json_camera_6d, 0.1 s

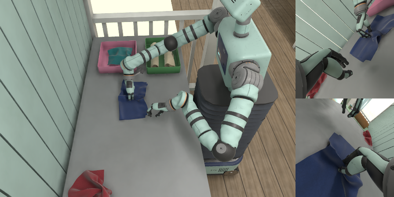R -94 -4 1384, 2 65 76, -1 76 -65, 1, tips 13 30 105, 18 43 106, 3 43 105. L 32 84 1220, -26 63 74, 96 25 13, 18, tips 13 -24 104, 18 -55 105, 3 -55 105. Base. Camera 1067, -2 -65 -76
{"right": {"position": [-0.094, -0.004, 1.384], "rotation": [1.000, -0.002, -0.022, -0.013, 0.761, -0.649], "gripper": 0.001, "thumb": [0.013, 0.030, 0.105], "index": [0.018, 0.043, 0.106], "middle": [0.003, 0.043, 0.105]}, "left": {"position": [0.032, 0.084, 1.220], "rotation": [0.106, -0.739, 0.665, 0.960, 0.251, 0.126], "gripper": 0.018, "thumb": [0.013, -0.024, 0.104], "index": [0.018, -0.055, 0.105], "middle": [0.003, -0.055, 0.105]}, "base": [0.000, 0.000, 0.000]}

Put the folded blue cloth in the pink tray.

{"right": {"position": [-0.094, -0.010, 1.377], "rotation": [1.000, -0.003, -0.021, -0.012, 0.761, -0.649], "gripper": 0.000, "thumb": [0.013, 0.032, 0.104], "index": [0.017, 0.041, 0.105], "middle": [0.004, 0.041, 0.104]}, "left": {"position": [0.032, 0.083, 1.221], "rotation": [0.115, -0.733, 0.670, 0.959, 0.257, 0.118], "gripper": 0.018, "thumb": [0.013, -0.024, 0.104], "index": [0.018, -0.055, 0.105], "middle": [0.003, -0.055, 0.105]}, "base": [0.000, 0.000, 0.000]}
